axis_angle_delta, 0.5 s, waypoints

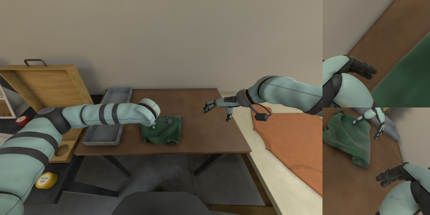R 455 -244 100, 0 0 -100, 51 86 0, 81, tips 12 -10 103, 18 89 104, 3 89 106. L 483 35 34, 2 0 -100, -100 -1 -2, 81, tips 13 10 103, 18 -88 105, 3 -89 105. Base. Head 0 39. Camera 165 -1 480, 66 0 -75, 0 -100 0

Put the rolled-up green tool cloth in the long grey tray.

right position: 0.0 0.0 0.0; rotation: -0.21 -0.79 0.57 0.6; thumb: 0.0 0.0 0.0; index: 0.0 0.0 0.0; middle: 0.0 0.0 0.0
left position: 0.0 0.0 -2.6; rotation: 0.40 -0.24 0.88 0.3; gripper: 8.0; thumb: 0.0 0.0 0.0; index: 0.0 -0.1 0.0; middle: 0.0 0.0 0.0
base: 0.0 0.0 0.0
